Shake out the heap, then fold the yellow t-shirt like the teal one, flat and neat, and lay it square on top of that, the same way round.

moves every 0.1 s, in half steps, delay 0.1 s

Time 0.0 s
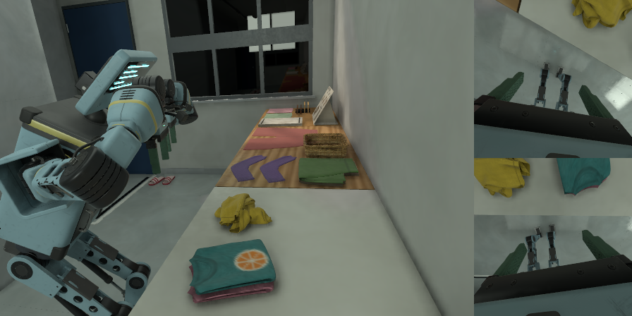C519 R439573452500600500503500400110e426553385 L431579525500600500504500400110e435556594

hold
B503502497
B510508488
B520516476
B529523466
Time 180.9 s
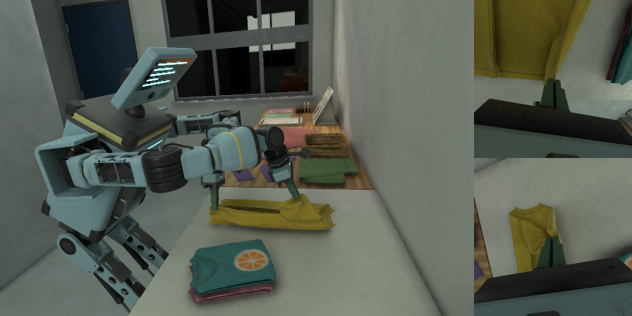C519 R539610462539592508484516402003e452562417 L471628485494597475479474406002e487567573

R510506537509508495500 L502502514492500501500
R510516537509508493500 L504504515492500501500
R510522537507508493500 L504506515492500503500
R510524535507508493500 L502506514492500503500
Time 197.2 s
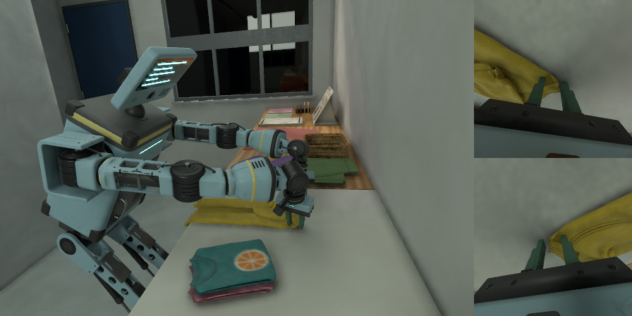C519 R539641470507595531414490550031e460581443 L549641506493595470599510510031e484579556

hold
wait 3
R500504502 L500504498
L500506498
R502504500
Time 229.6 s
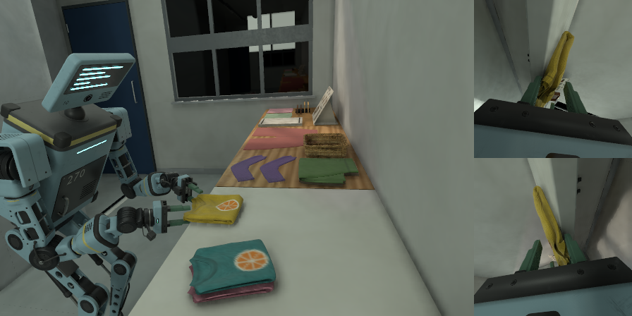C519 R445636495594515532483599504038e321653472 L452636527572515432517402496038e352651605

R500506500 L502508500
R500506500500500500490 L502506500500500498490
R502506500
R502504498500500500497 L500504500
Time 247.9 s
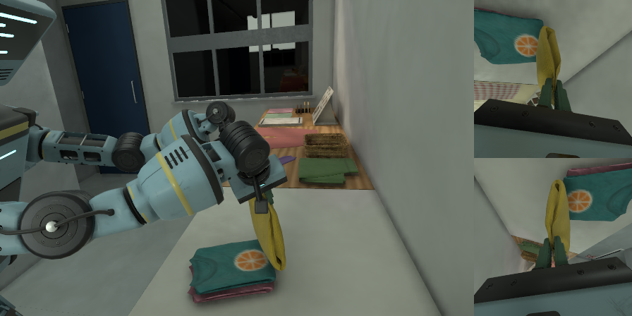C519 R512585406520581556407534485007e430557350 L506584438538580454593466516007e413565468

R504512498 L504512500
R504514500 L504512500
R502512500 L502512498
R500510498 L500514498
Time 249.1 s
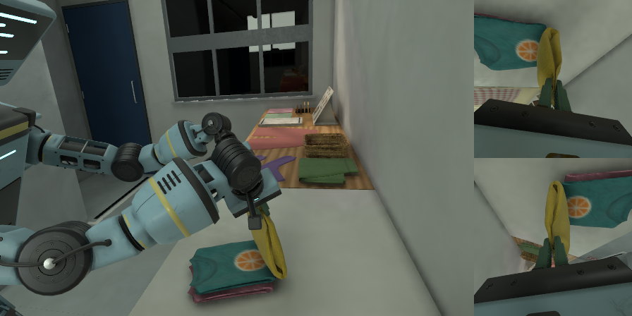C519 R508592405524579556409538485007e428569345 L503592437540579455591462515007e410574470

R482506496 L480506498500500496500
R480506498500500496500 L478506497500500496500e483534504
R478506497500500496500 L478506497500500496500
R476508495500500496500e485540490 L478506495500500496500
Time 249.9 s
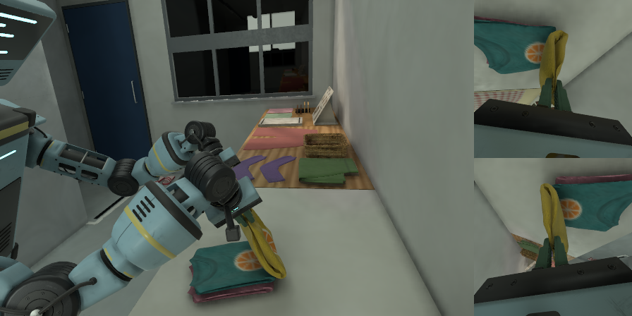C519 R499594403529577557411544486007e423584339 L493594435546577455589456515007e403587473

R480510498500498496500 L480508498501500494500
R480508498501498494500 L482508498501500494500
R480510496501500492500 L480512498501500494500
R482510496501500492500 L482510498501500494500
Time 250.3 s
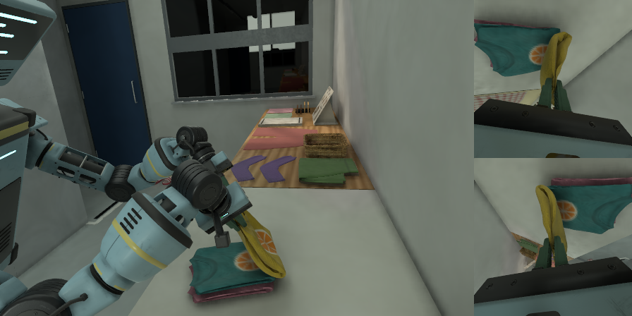C519 R494596403532575557413548485007e419590336 L489596435549575456587452514007e399593475

R482512496501500494500 L482512498501500494500
R482512498501500494500 L482512496501500492500
R482514498501500494500 L482512496501500492500
R484512498503500494500 L482510498501500494500
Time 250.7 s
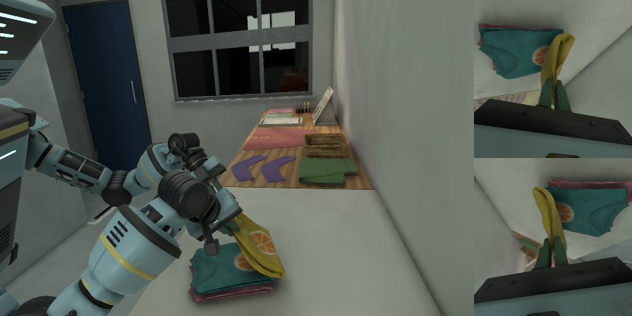C519 R490599402536573558416552486007e416596333 L485599434553573457584447514007e394598477

R490506499 L488506499e486516496
R496502500500498498500
hold
R500500500500500500500
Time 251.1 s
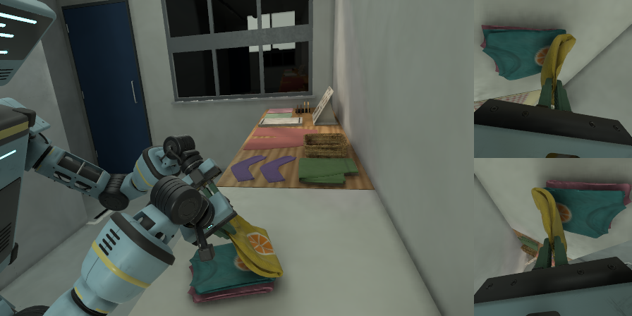C519 R489600401537572559417555486007e413599331 L483600433554572457583446514007e391601477

R500500500
L500500500
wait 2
R498500502500500498500 L498500500500498498500
R494500501500498496500e494508503 L494500501500498496500
R492500499 L490502501500498496500
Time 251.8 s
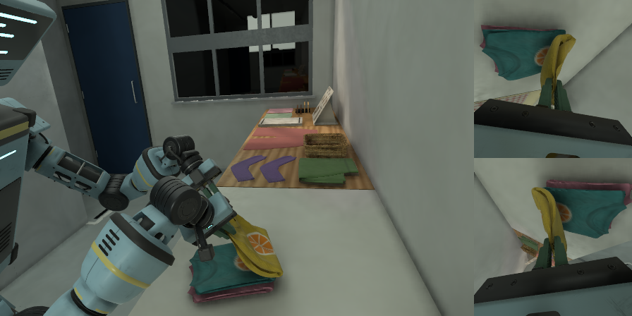C519 R488600402538571559418555486007e413599331 L483600433555572457582445514007e391602477

R492500501500498496500 L490502501500498496500
R492502501 L490502501500498496500
R492502499500498496500 L490502501500498496500
R490502499 L490502501498498496500
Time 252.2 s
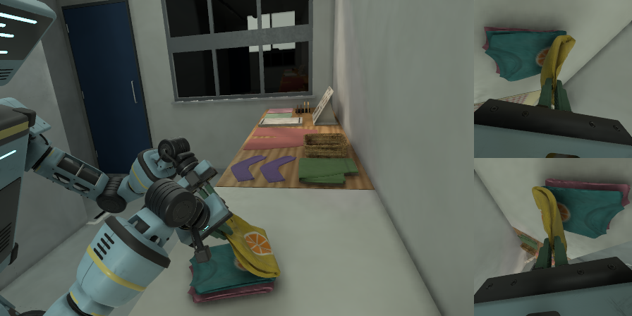C519 R486601402539570559419557485007e411601331 L480601434558570458581443515007e389604478

R490504501500498496500 L490502499498498496500
R490504501500500496500 L490504499500498496500
R490506499501500494500 L490506499503498494500
R490510497501500494500 L488512499501500494500
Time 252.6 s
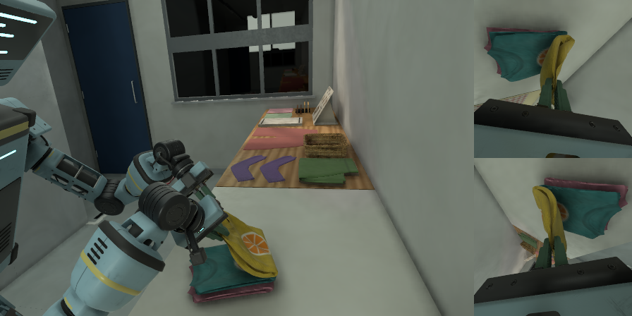C519 R484601402541569560422560485007e409604329 L478602433561568460578439516007e385607478

R488514497501500494500 L488514499501500494500
R488516499501500494500 L488516499501500494500
R486518498503500494500 L488518497501500494500
R486518496503500494500 L488518497501500494500
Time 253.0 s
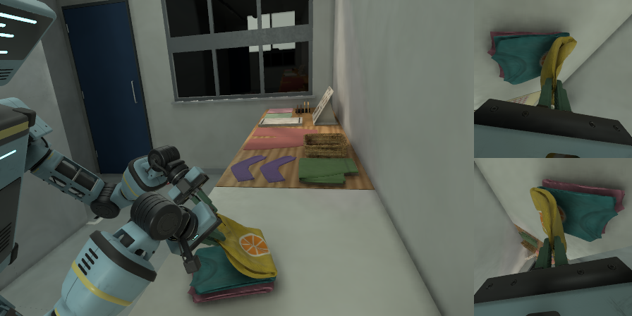C519 R482604401544567561424563485007e406606328 L476605433564566460576436515007e382610479

R488518497501500494500 L488518497501500494500
R490518497501500494500 L488518497501500494500
R490518499501500492500 L490516499501500492500
R490518499501500492500e474520497 L490516499503500492500
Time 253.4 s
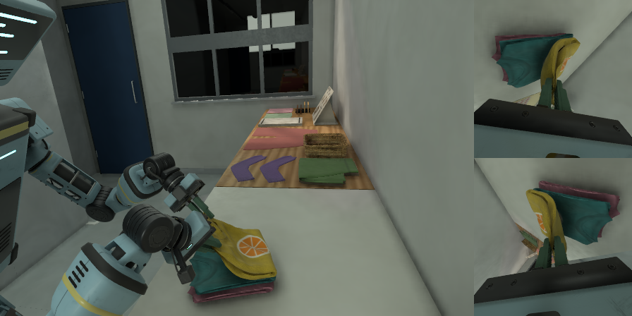C519 R479608400547564561427567486007e402610325 L473608432567563460573433515007e377613480

R490516499501500492500 L490518499503500492500
R490518497501500492500 L490520499501500492500
R490518497501500492500 L492518499501500492500
R490518499503500492500 L492518497501500492500e476514495
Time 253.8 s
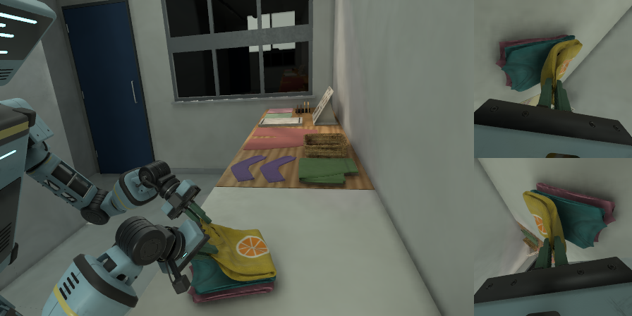C519 R477612400550560562431571487007e396614324 L471613432570560461569429514007e371616481

R492518499503500492500 L492516497501500492500e474514495
R492518497501502492500 L492516497501500492500e476512499
R492516497501502492500 L494518499501500492500e478510501
R494518497501500492500 L494518499501500492500e478510499
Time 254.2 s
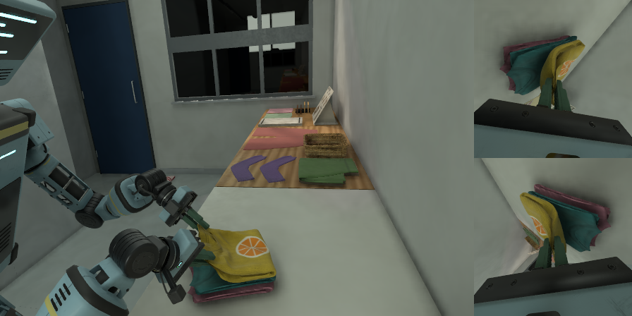C519 R475616400554556562435575488007e391617322 L469616431573556461564424513007e366619480

R494518499501500494500 L492516499501500494500e480510500
R494518499501500494500 L494516499501500494500e482508500
R494516499501500492500 L494518499503500492500
R494514497501500492500 L496516500503500492500
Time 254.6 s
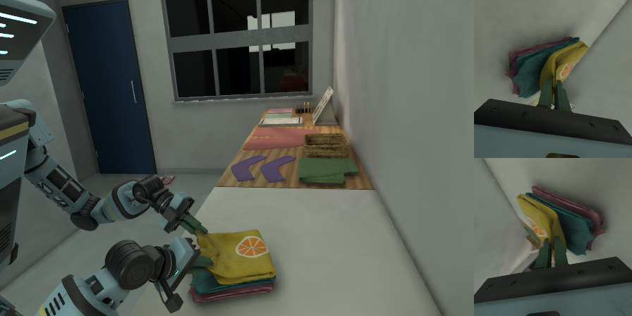C519 R474620399557553563439579489007e387619321 L468620431576553462560421512007e362621480

R494516497503500494500 L496516500501500494500
R498508500 L498508500
R500504500500500498500 L498504500500500498500
hold
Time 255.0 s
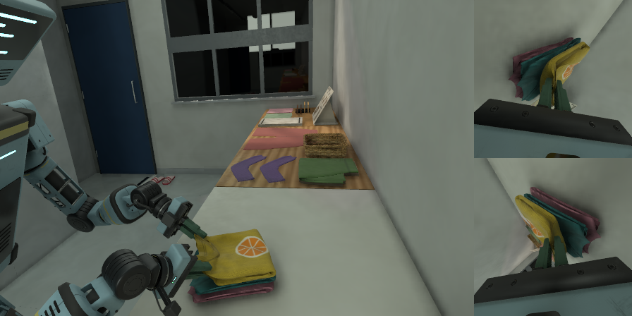C519 R473622399559550563442581490007e384621319 L467622431578550462558419511007e358622480

L500500500
hold
hold
hold
R498506500 L500508500500500498500
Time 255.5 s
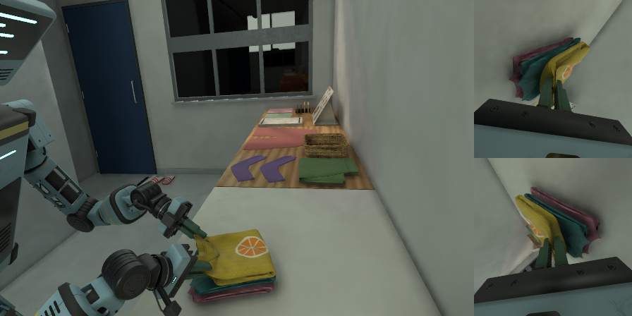C519 R473622399559550563442581490007e384621319 L467622431578550462557419511007e358622480

R498514500500500496500 L498514500500502496500
R498518500 L498518500500502496500
R498516498500502496500 L498516500500500496500
R498516498501502494500 L498516498500500496500
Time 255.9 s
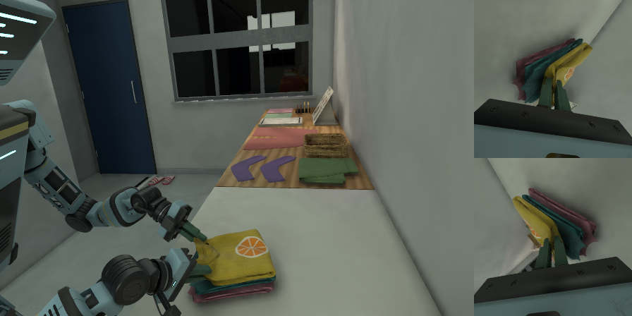C519 R472625399560549563444582490007e382621319 L467625431579548462556418510007e357622481

R498518500501500494500 L498516498501500494500
R498516500500500496500 L500516500
R498518498500500496500 L500516500502502496500
L500512500
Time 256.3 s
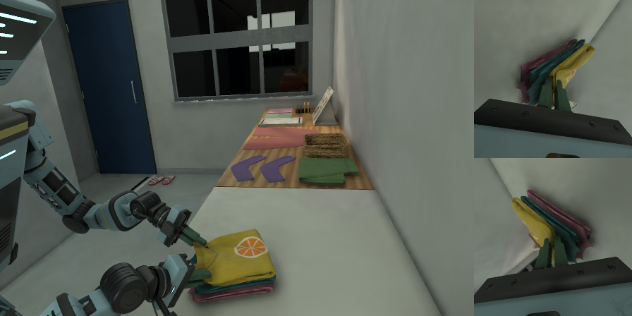C519 R472628399563546563447585491007e380622318 L466628431580546462553416510007e354623480

R500512498
hold
hold
R502504498 L500500500
R502502498498502504500 L502498498500498502500
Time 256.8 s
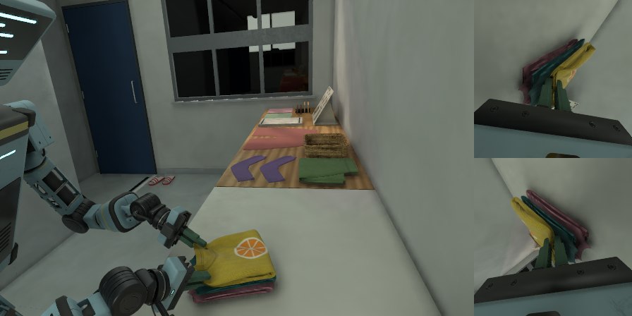C519 R472629399563545564448585491007e378623318 L466629431581545461552415509007e354623481

L502496500
R504500498498500502505 L502496500500500502505
R504498498 L502494500
R502496498500500502510 L502494500500500500506
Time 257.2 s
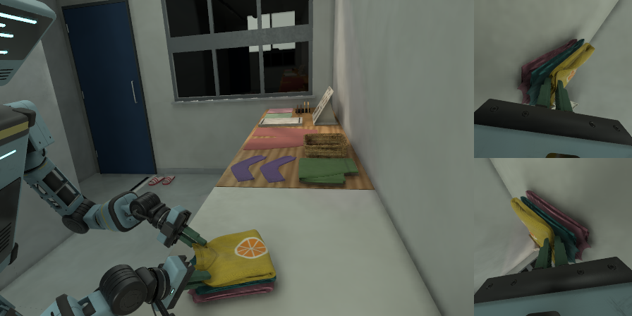C519 R472628399563546563447584491009e379623318 L466628431580546462552415509012e354623480

R502498498 L502494500
R500500498 L500496500
R497500496 L498496500
R495502495 L494500501
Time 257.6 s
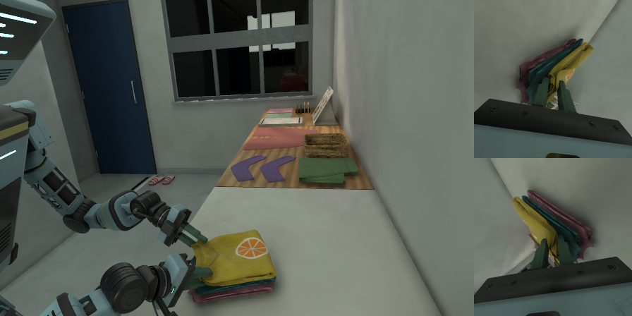C519 R472627399562546563447584491018e380622318 L466627431580546462552415509018e355623481

R491502493 L490500503
R487502490 L485500504
R485502488 L483500506
R483502490 L481502506
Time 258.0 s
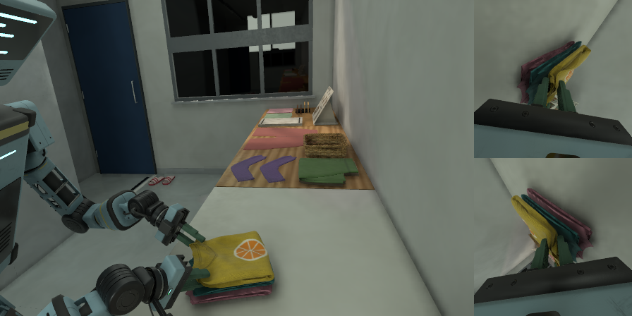C519 R470627397562546563447584491018e378623317 L464627431580546462552415509018e353623481

R483502490 L481500504500500502500
R483502488500500502500 L481500506500500504500
R481502488500500504500 L481500506
R481502488498500504500 L481498506500500502500
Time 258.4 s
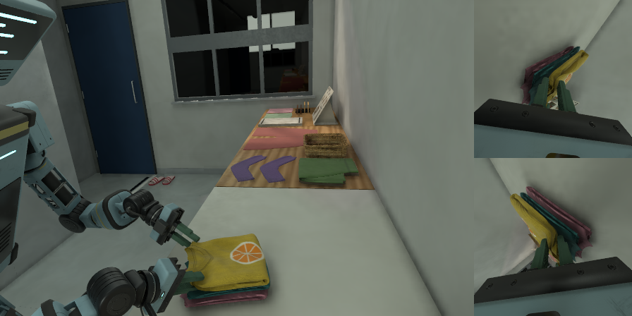C519 R466627394562547563446584491018e374623313 L460627433580547462554416509018e348624484

R483500488498500504500 L481498508500500504500
R485498488500500504500 L481498508500500504500
R485496488499500506500e490502497 L483496506500500504500
R487494488499500506500e492502497 L485492504499500506500
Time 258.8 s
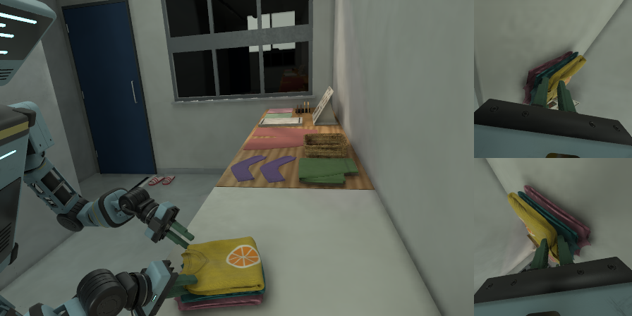C519 R463627392561549563444583490019e373623311 L456627434579548461556417510018e346624485

R489488493499500506500e499498494 L485490504499500506500
R489486491499500506500 L487486505499500506500
R491482491499500506500 L487484506499500506500
R491482493499500506500 L489484505499500506500e502500500
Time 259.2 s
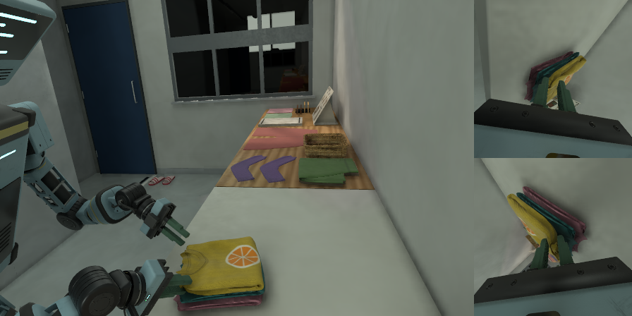C519 R460625389558552562440579489019e373623310 L452624435576552461560420510018e346623487

R495486495 L494490503
hold
hold
hold
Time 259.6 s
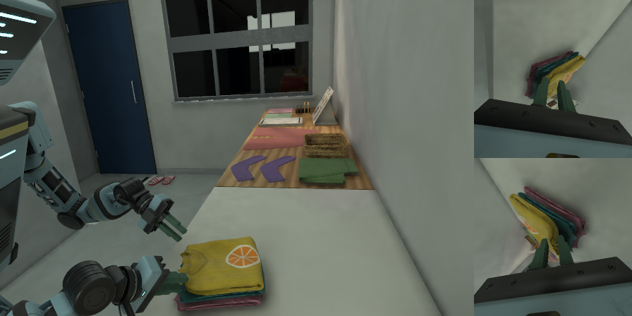C519 R459622389557554562439578489019e373622309 L451622436575553461561422511018e346623487

hold
R493504495500504504506
R483506488499506506500
R481508488499506508500
R484508486499508510500
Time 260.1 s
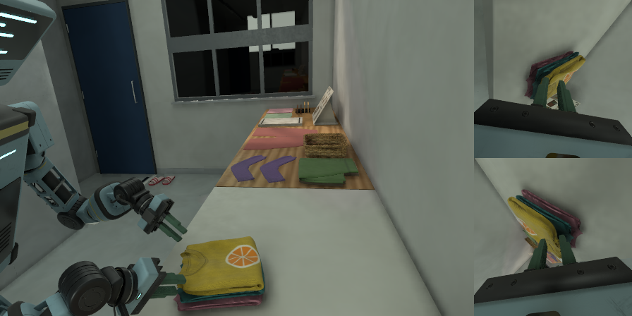C519 R457623387557556560436576491025e371623309 L451622436575553461561422511018e346623487

R486508486500512514500
R490506487500516516505
R492506487500518520500
R489508489500518520504
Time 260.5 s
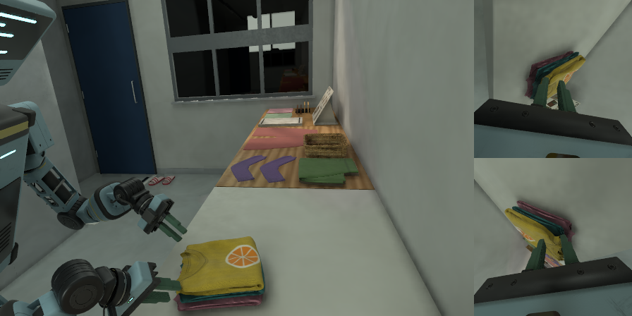C519 R454625384557562554427569497030e369624310 L451622436575553461561422511018e346623487

R492508487500518520500
R492506487502520520503
R493506489500520520500
R493508491500518520503
